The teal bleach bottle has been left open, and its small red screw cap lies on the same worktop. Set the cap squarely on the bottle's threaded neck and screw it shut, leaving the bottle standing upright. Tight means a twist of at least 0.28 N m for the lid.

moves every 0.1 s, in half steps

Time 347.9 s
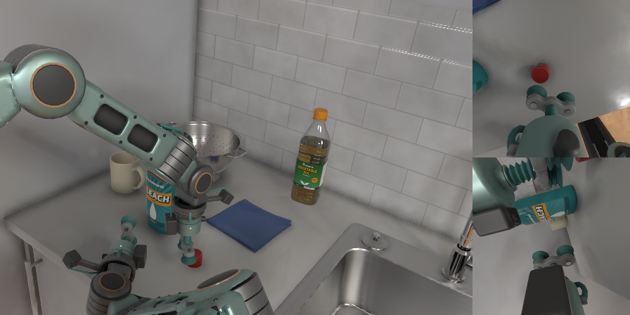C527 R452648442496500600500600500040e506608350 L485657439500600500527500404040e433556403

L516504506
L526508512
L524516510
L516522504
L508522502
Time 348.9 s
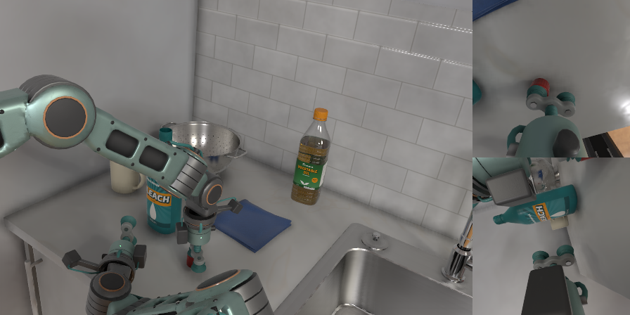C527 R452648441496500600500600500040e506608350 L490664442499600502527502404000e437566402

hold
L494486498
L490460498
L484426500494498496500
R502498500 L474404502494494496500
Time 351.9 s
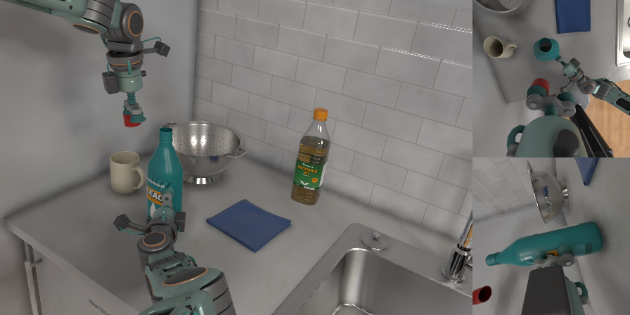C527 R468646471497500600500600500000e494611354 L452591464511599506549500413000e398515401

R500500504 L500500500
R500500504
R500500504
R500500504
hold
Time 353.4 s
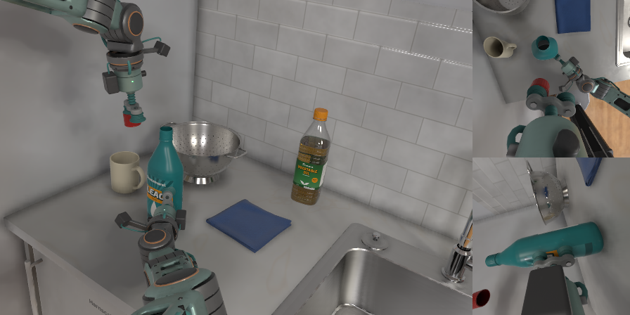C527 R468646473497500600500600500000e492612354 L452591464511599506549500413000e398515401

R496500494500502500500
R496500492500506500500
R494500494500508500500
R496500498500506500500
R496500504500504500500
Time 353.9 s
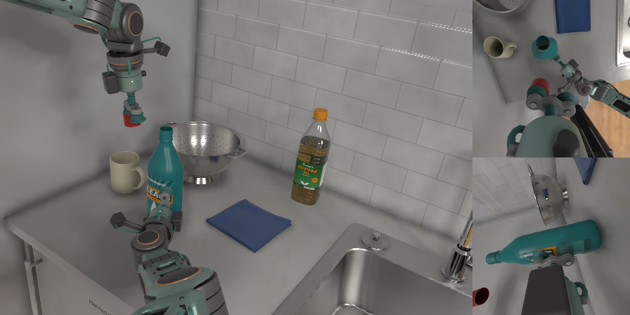C527 R467646472501500600500600500000e492611354 L452591464511599506549500413000e398515401

R498500508
R500500508
R502500508
R502500508
hold
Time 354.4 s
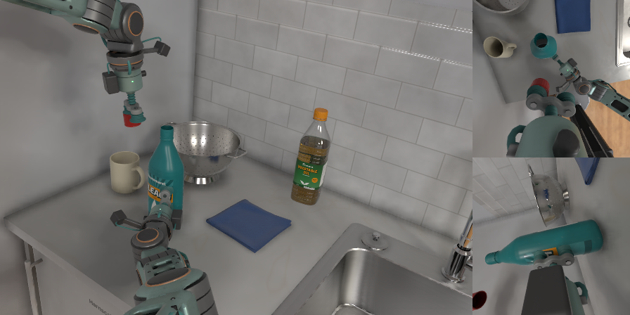C527 R467646474502500600500600500000e489612355 L452591463511599506549500413000e398515401

hold
hold
R494490490498504500500
R486482478498510500500
R480484468502512500500
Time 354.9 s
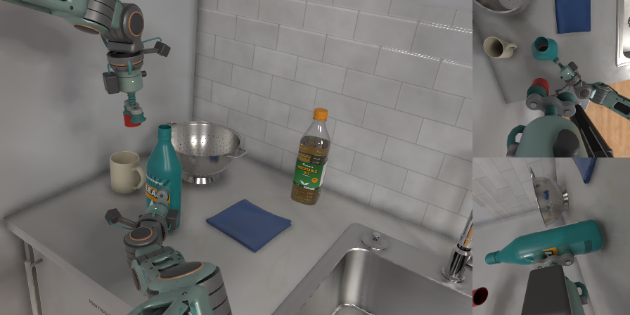C527 R465645470507502600501600498000e493610355 L452591464511599505549499413000e398515401

R478496464504512502500
R484504472504510502500
R490508486
R496506496502502500500
R500502498
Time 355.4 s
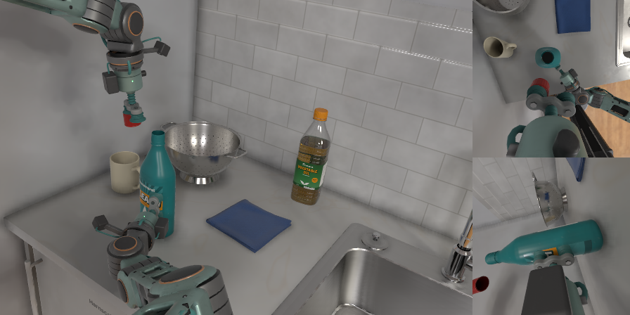C527 R462646465513500599500600500000e493611354 L452591464511599506549500413000e398515401

hold
hold
L516504508496500494500
L532510516498500490500
L540514520500500488500
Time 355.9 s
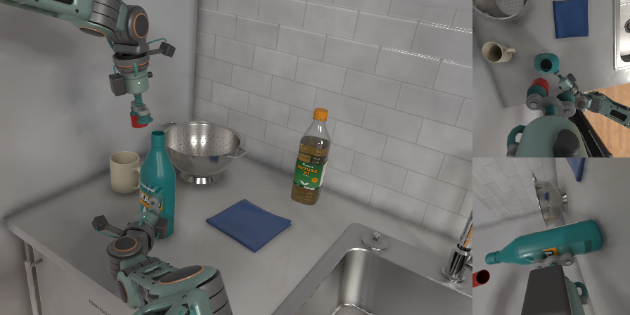C527 R462646465513500599500600500000e493611354 L456592466514599507549499413000e399517402

L538518520500500486500
L530520516500502488500
L522520512498502490500
L514518506
L506518504
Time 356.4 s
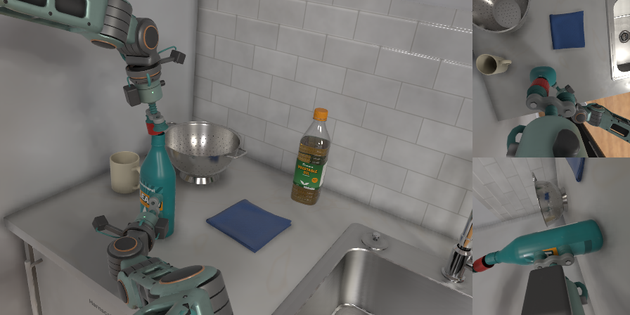C527 R462646465513500599500600500000e493611354 L463598469520598510549499413000e402522406

L502514502
L502508500
L504506502
L508506504
hold
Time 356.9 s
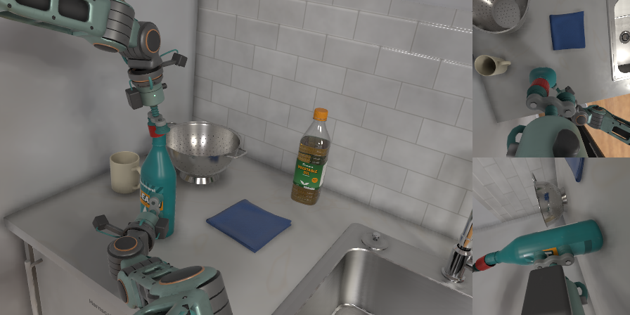C527 R462646465513500599499600500000e493611354 L464599470520598510549499413000e403524407

L504506502
hold
hold
L504508502494502500500
L504510504492502504500
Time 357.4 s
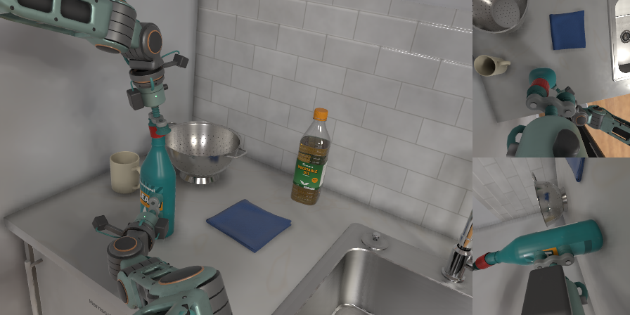C527 R462646465513500599500600500000e493611354 L464600470518598509549499413000e404524407

L504510504490502508500
L504508502488502512500
L502508500488502512500
L502508500488500512500
L500508502488500512500
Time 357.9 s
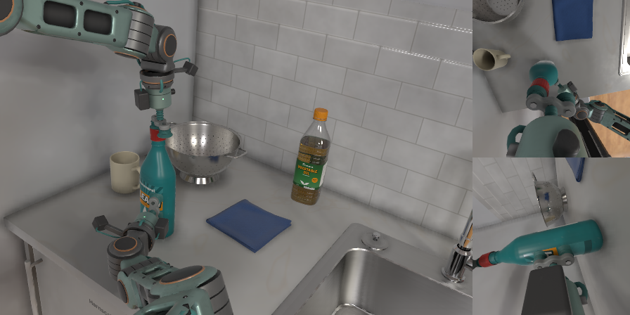C527 R462646465513500599500600500000e493611354 L465602470505600502549499413000e412530407

L500510502490502510500
L500510500492500506500
L500510500
L500510500494500498500
L498510500
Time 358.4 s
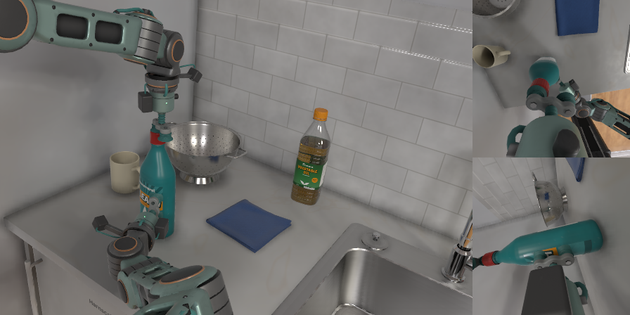C527 R462646465513500599500600500000e493611354 L465604471500600500549500413000e416535407

L498512500
R500500502500500500500 L500500502
L500500502
hold
hold
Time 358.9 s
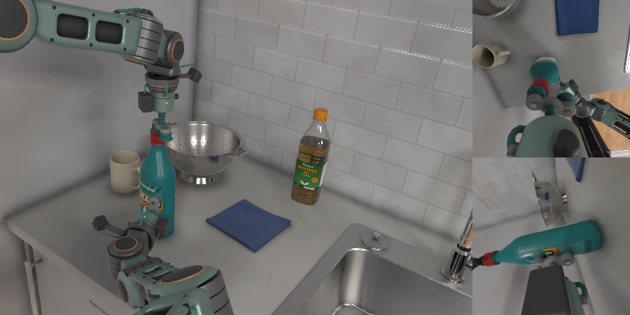C527 R462646465513500599500600500000e493611354 L465604471500600500549500413000e416535407

hold
hold
L496502498494518498500
L492504496494540496500
L488504496494558496500
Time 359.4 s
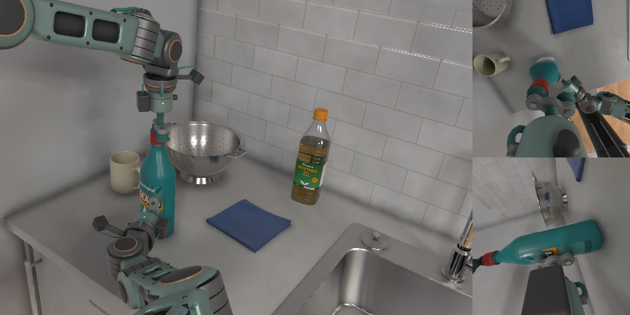C527 R462646465513499599500600501000e493611354 L464604470500600500530500405000e415533407

L486506498494570498500
L484506500494580498500
L484506502494586498500
L484506506494588498500
L484504508494590500500
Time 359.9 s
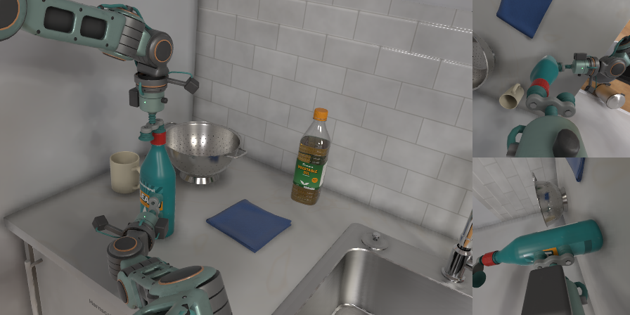C527 R462646465513500599500600500000e493611354 L460604471502600500454501411000e413530406

L486504510494590500500
L488504512494588500500
L490504512496588502500
L492504514498590502500
L496504516498590502500
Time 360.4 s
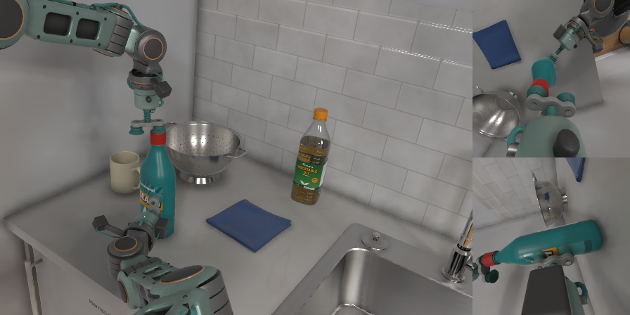C527 R462646465513500599500600500000e493611354 L457604474503600498403503476000e413533409

L498504516500590502500
L502504516500590502500e514540514
L504504516500588502500e512548520
L506504516502588502500e508554524
L508504514502590502500e506558526
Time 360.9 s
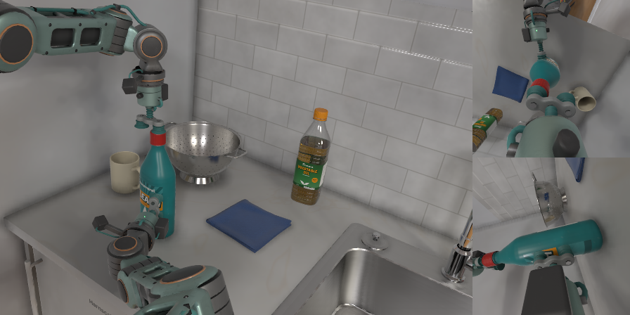C527 R462646465513500599500600500000e493610354 L458604478503600497418504557000e411543415

L510504512504590502500e506562526
L514504510504588500500e506564524
L516504508504588500500e508562518
L516504508506588498500e512550510
L518504506506584498500e512542504
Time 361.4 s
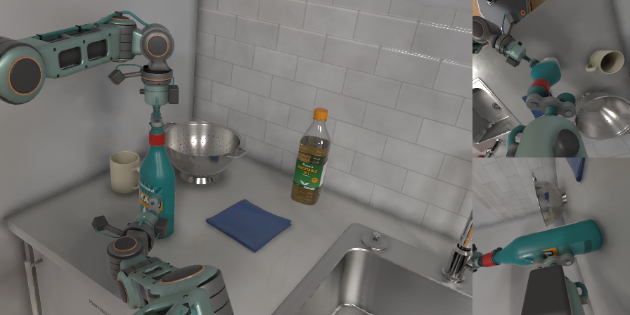C527 R462646465513500599501600500000e493610354 L461604480501600495488505599000e411559422

L516504504506576498500e514538502
L514504502506564498500
L512504502506548496500
L508504502504526496500e504500498
hold
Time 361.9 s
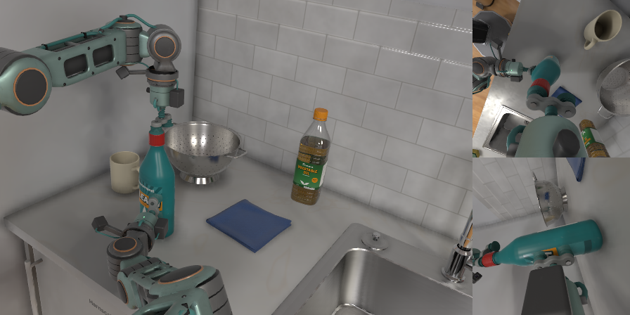C527 R462646465513500599501600500000e493611354 L464605480500600496532504595000e413563421

L504504504504502498500
hold
L502506504
L504510504504508496500
L506516504504520496500
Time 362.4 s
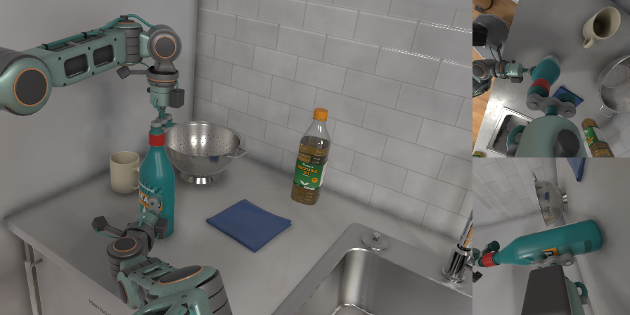C527 R462646465513500599501600500000e493611354 L464605480500600496537504593000e413563421

L508520502504528496500
R502498502 L508522502504532496500
L510524504502536496500
L510524504502536496500
L508522504504536494500
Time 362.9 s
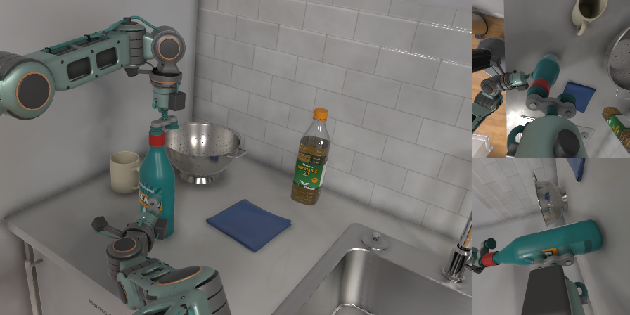C527 R462646465513499599501600501000e493611354 L466605479499600496565504576000e414565421

L508524502504536494500
L508524502502536494500
L508524502502536494500
L506524504502528494500
R502500504500500500500 L500502506494488498500
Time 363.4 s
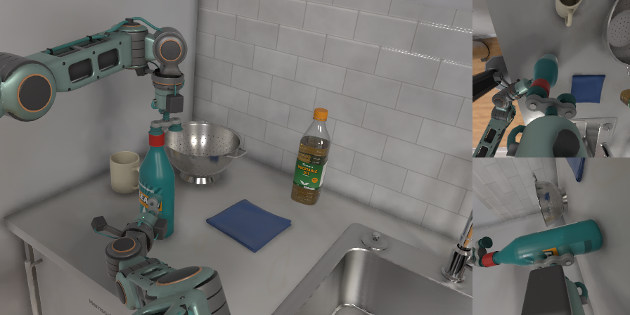C527 R462646465514499599501600501000e492611354 L466605477498600496582504558000e415565420

hold
hold
R500500500
hold
L502504502502498496500
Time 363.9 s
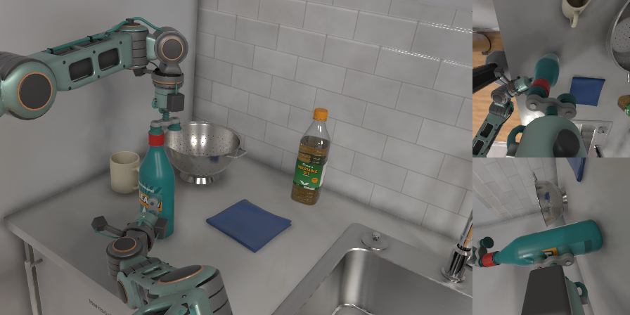C527 R462646465513500599501600500000e493611354 L466605478498600494578505563000e415565420

L502510502504500494500
L502514500508504492500
L502518502508506492500
L504522504506510492500
L504524506506514494500
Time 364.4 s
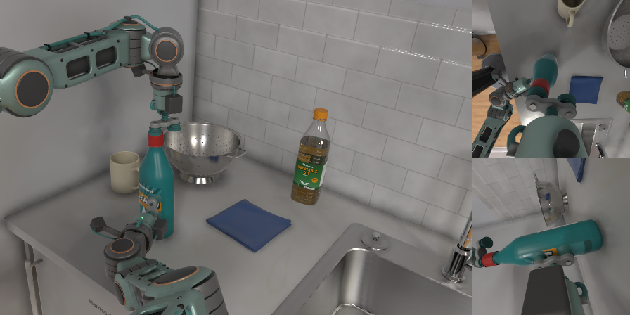C527 R462646464515499599502600501000e492611354 L466605477500600499581501559000e414563421

L504524506504512494500
L504524508
L504526510
hold
hold
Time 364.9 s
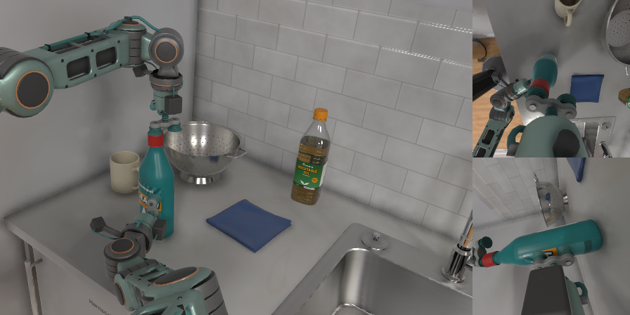C527 R462646464515499599502600501000e492611354 L466605477500600499582501557000e414563421

hold
L504516508508504498530
L504508508
L504500508
R502502506498498500530 L502490506
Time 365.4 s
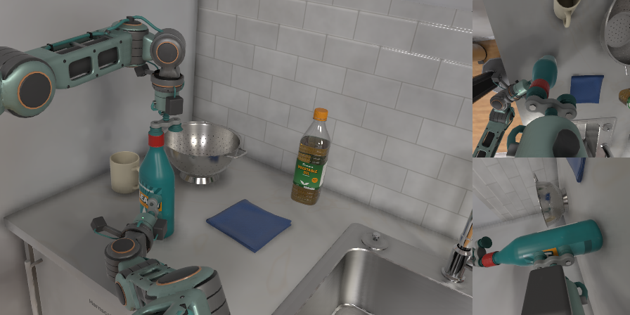C527 R462646465514498599502600501000e492611354 L467605477498600500583501556000e415563420

R502502504 L496474500
L490456490
R498504496 L480434476
R496500492 L472432462
R496500478 L472452460
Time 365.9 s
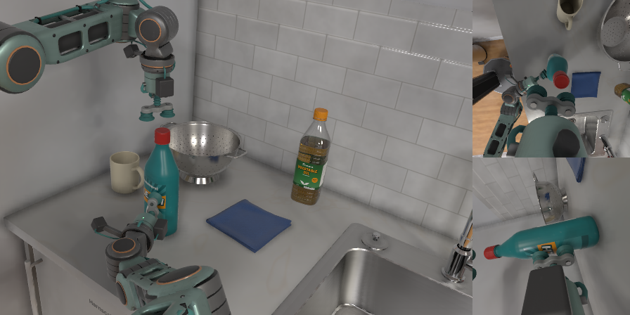C527 R462647464514499599502600501040e493611354 L462592471501600503583498555040e412553419

R494498468 L478472464498502500500e506432466
R494496460 L478480468e527406434
R493488442 L474478470500498500500e535414426
R491480428 L478478472e531444440
R491478438 L486488484
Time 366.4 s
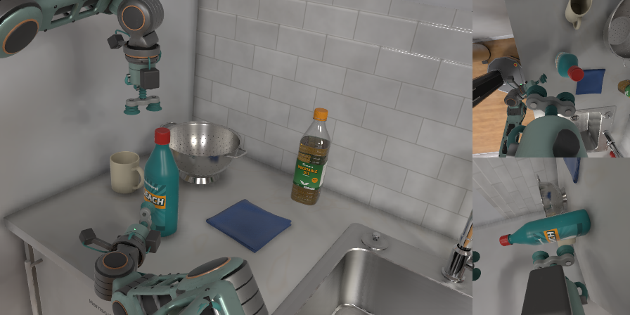C527 R460643449513500599501600500040e502605353 L456587463501600503583498555040e418534405

R490482460
R494494484500500500500
hold
hold
hold
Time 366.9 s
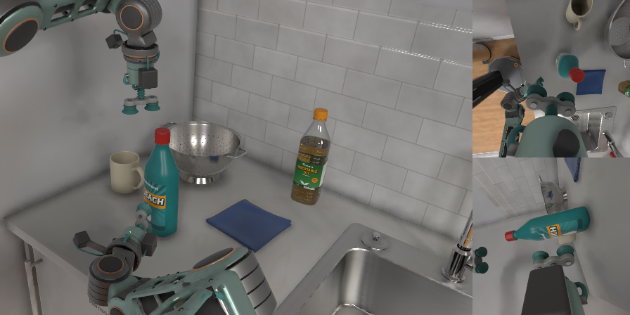C527 R459642445513500599501600500040e504602353 L456587463501600502583498555040e419533404

R500498498
hold
hold
hold
hold
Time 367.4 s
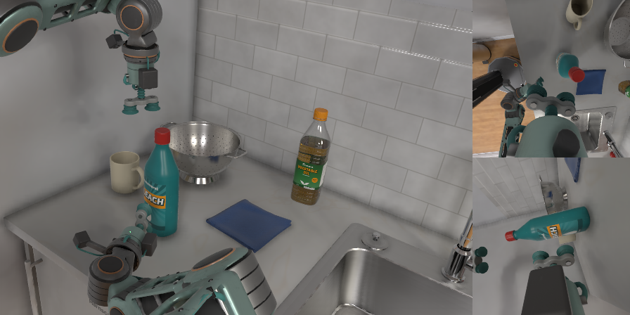C527 R459642445514500599501600500040e504602353 L456587463501600502583498555040e419533404

hold
hold
hold
hold
hold
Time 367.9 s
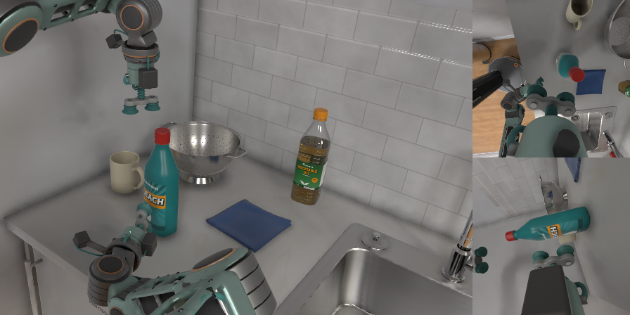C527 R459642445514500599501600500040e504602353 L456587463501600502583498555040e419533404

hold
hold
hold
hold
hold
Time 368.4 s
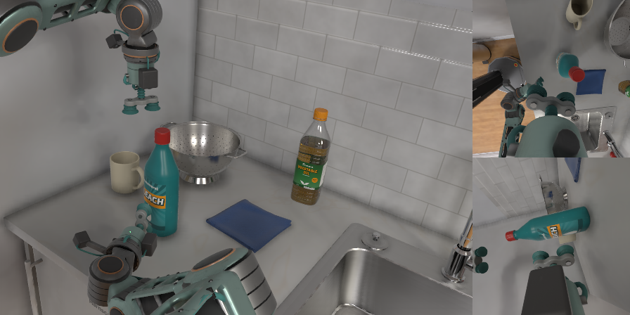C527 R459642445514500599501600500040e504602353 L456587463501600502583498555040e419533404

done
